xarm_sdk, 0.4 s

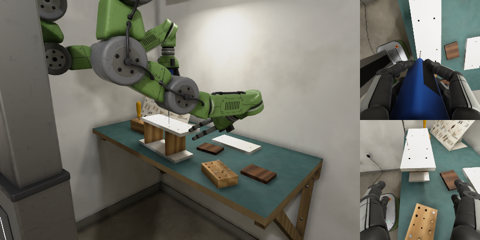R 524 -134 190, 17 78 -61, 98 -22 0, 126, tips 18 -79 144, 18 79 144, -18 78 144, -18 -79 144. L 523 76 345, -1 -2 -100, 93 -36 -1, 17, tips 21 15 144, 18 -18 145, -18 -17 145, -18 17 145. Base. Camera -273 -617 503, 75 59 -28, 62 -79 0
right.set_servo_cartesian([524.2, -134.4, 189.8, -179.9, -52.7, 77.2])
right.set_gripper_position(850)
right.move_thumb(18.4, -78.8, 143.8)
right.move_index(18.4, 78.6, 144.1)
right.move_middle(-18.4, 78.3, 144.2)
right.move_ring(-18.4, -78.9, 143.8)
left.set_servo_cartesian([523.0, 76.4, 344.7, -179.6, 1.1, 69.0])
left.set_gripper_position(117)
left.move_thumb(21.0, 15.1, 144.3)
left.move_index(18.4, -18.3, 145.2)
left.move_middle(-18.4, -16.9, 145.4)
left.move_ring(-18.4, 17.0, 145.4)
base.move(0.0, 0.0, 0.0)

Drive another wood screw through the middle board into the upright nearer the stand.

right.set_servo_cartesian([533.0, -67.4, 168.3, -180.1, -53.0, 77.2])
right.move_thumb(18.4, -79.6, 143.5)
right.move_index(18.4, 78.8, 144.0)
right.move_middle(-18.4, 77.9, 144.5)
right.move_ring(-18.4, -79.7, 143.3)
left.set_servo_cartesian([524.1, 76.4, 345.3, -179.6, 1.1, 69.0])
left.set_gripper_position(16)
left.move_thumb(18.9, -16.9, 125.2)
left.move_index(16.4, 28.6, 113.2)
left.move_middle(-20.4, 30.1, 110.4)
left.move_ring(-20.4, -30.0, 112.4)
base.move(0.1, -0.1, 0.0)
